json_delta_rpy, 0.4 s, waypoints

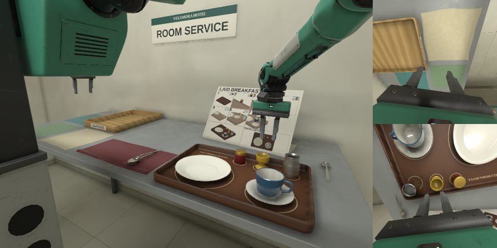R 436 -494 127, 1 0 -100, 1 100 0, 28. L 371 433 243, 6 25 -97, -96 26 0, 62. Base. Camera -258 -571 335, 84 49 -25, 50 -86 0

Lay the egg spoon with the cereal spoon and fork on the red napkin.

{"right": {"position": {"x": 56.9, "y": -142.4, "z": -9.6}, "rotation": {"roll": -0.1, "pitch": -0.1, "yaw": 0.0}, "grip": 0.28}, "left": {"position": {"x": 0.0, "y": -0.3, "z": 0.1}}, "base": {"forward": -0.1, "left": 0.2, "turn_left": 0.0}}
